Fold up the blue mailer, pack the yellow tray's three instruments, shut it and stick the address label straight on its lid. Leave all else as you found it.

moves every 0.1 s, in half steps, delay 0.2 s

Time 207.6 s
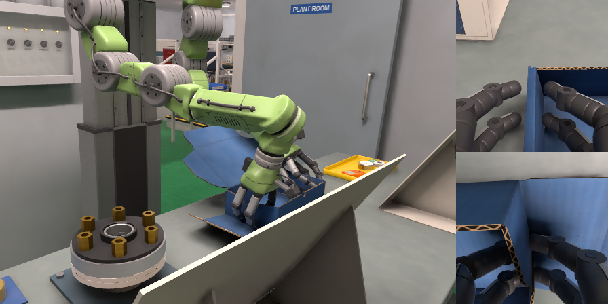C517 R513599440481597517435501424000t518490644i518503642m482506643r482493643e460528468 L557592479562564455437507422021t518518647i518482647m482482647r482518647e475554571

Lt500493497i500510496m500510496r500487495
Lt500493498i500512496m500510497r500486495
L497500499502502499500t500490496i500516493m500514494r500482492
Li500516493
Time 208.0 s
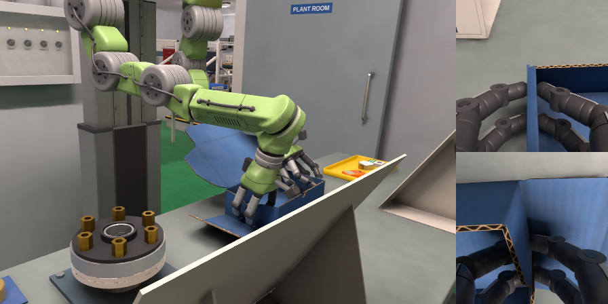C517 R513599440481597517435501424000t518490644i518503642m482506643r482493643e460528468 L557592479560565454435507424005t518510644i518489644m482491643r482513645e475554571

Lr500482492
hold
hold
Li500517492
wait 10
L498498501
hold
hold
L498500501
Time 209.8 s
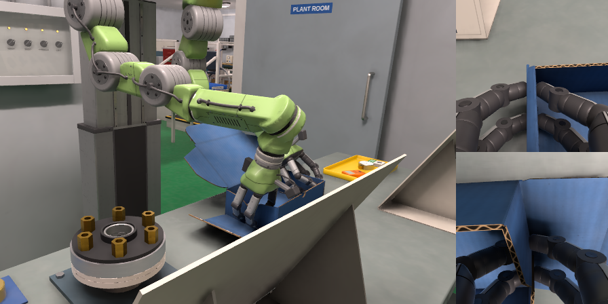C517 R513599440481597517435501424000t518490644i518503642m482506643r482493643e460528468 L557592479560566454435507425004t518510644i518490644m482492643r482512645e475554571

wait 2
L496500501496500495500
L496502501493500492500
L496506501492500490500
L496508501495502491500
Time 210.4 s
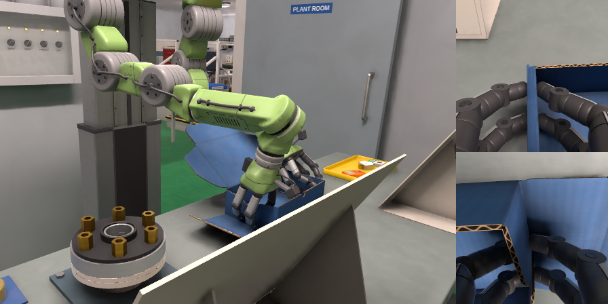C517 R513599440481597517435501424000t518490644i518503642m482506643r482493643e460528468 L557592479560565453435507425004t518510644i518490644m482492643r482512645e475554571

L496512501495502493500
L496518501495502493500
L497522503496500495500m500512495r500482492
L497526503498500494500
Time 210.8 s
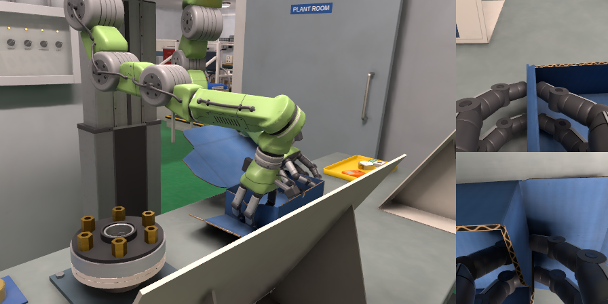C517 R513599440481597517435501424000t518490644i518503642m482506643r482493643e460528468 L557593479563559450435507425004t519510644i518490644m482492643r482512644e473555574

L497530503499500496500
L497532503i500516492m500513494
hold
hold
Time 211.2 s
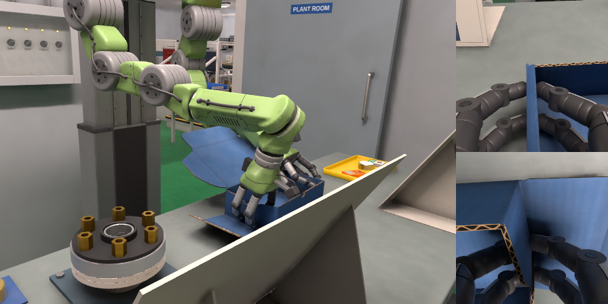C517 R513599440481597517435501424000t518490644i518503642m482506643r482493643e460528468 L557593479565556448434507425004t519509644i518489645m482492643r482512644e472556575

hold
L498536505497500493500
L498542507495500491500
L496546508494500489500
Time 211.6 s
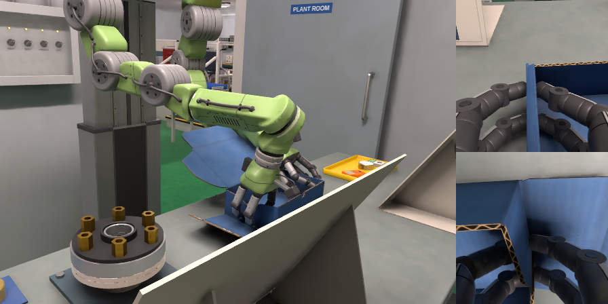C517 R513599440481597517435501424000t518490644i518503642m482506643r482493643e460528468 L557593479565556448434506425004t519509644i518489644m482492643r482512644e472556574

L496550508493498488500
L496552508
L497554510
L500554511503500480500
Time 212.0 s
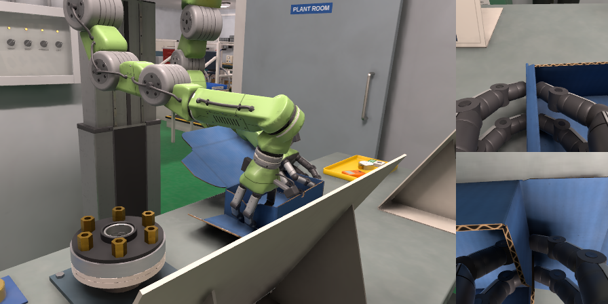C517 R513599440481597517435500424000t518491644i518503642m482506643r482493643e460528468 L556593479564554445434502425004t519509644i518489645m482491643r482510644e472556575

hold
hold
Lt500492496i500515493m500514494r500486494
Lt500494497i500512495m500511496r500489496
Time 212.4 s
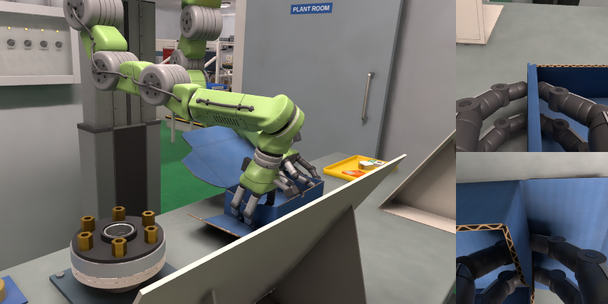C517 R513599440481597517435500424000t518491644i518503642m482506643r482493643e460528468 L556593479563555445435499424004t519510644i518489644m482490643r482510644e472556575

L500556511t500495498i500510496m500509497r500491497
L499558509t500496498i500509496m500508497r500492497
Li500508497m500507498
L499560509t500497499i500507497r500493498
Lm500506499r500494498
Li500506498
L497560510t500497499
Lr500494498
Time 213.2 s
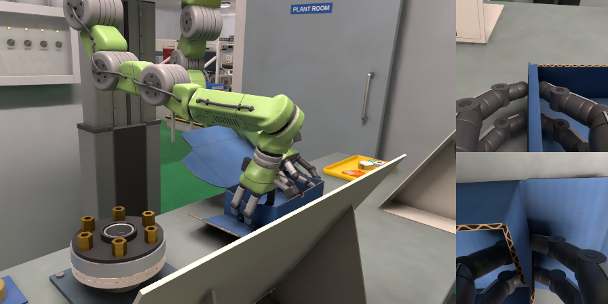C517 R513599440481597517435500424000t518490644i518503642m482506643r482493643e460528468 L557593479563555445435499424006t519511645i518489644m482490644r482511644e472555575

Lm500505498
hold
Li500505498
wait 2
L496552508509502478500
L496544508512504476500
L498534505514504475500
L498524505513502478500r500494498
L500514504511498479500
